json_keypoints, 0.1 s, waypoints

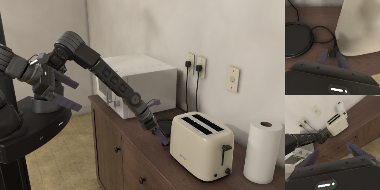R 395 -138 369, 53 60 -60, 51 -79 -33, 110. L 632 205 51, 52 26 -82, 41 -91 -3, 37. Camera 885 -913 708, -29 89 -36, 95 30 -1
{"right": {"points": [330.8, -209.3, 441.4, 361.1, -86.4, 390.5, 428.0, -189.3, 347.6]}, "left": {"points": [569.7, 173.5, 149.1, 643.2, 178.6, 50.1, 620.0, 230.4, 51.9]}}

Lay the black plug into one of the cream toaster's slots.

{"right": {"points": [330.8, -208.8, 441.4, 361.1, -85.8, 390.5, 428.0, -188.8, 347.8]}, "left": {"points": [571.6, 174.4, 146.2, 645.2, 179.3, 47.4, 622.1, 231.1, 49.1]}}
